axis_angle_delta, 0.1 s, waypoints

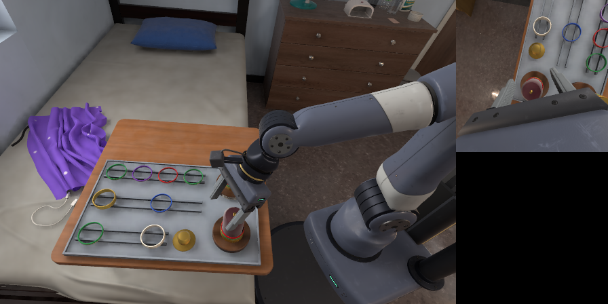R 451 -95 143, 44 5 -90, 14 -99 2, 75. Base. Camera 566 165 644, -27 -62 -74, -94 33 7

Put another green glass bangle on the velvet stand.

position: 7.0 -2.4 -0.2; rotation: 0.98 -0.22 0.01 0.3
base: 0.0 0.0 0.0
